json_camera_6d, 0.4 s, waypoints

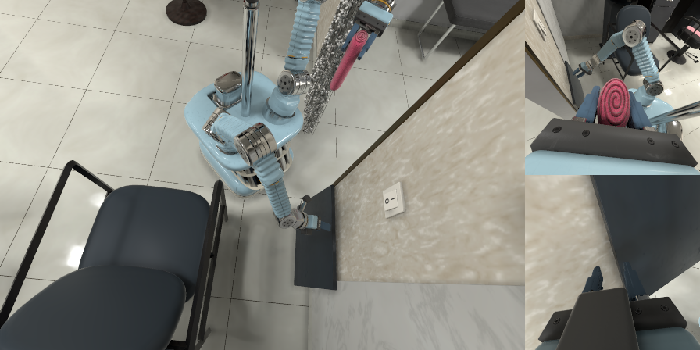R 250 217 1017, 76 31 56, -63 16 76, 40. L 276 -380 750, -51 83 22, -83 -54 13, 45. Camera 1461, 10 -39 -92
{"right": {"position": [0.250, 0.217, 1.017], "rotation": [-0.149, 0.936, -0.320, -0.629, 0.160, 0.761], "gripper": 0.040}, "left": {"position": [0.276, -0.380, 0.750], "rotation": [-0.230, 0.116, -0.966, -0.831, -0.541, 0.133], "gripper": 0.045}}

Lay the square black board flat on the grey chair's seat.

{"right": {"position": [0.263, 0.236, 1.036], "rotation": [-0.101, 0.914, -0.393, -0.648, 0.239, 0.723], "gripper": 0.040}, "left": {"position": [0.277, -0.380, 0.750], "rotation": [-0.230, 0.116, -0.966, -0.830, -0.542, 0.132], "gripper": 0.035}}
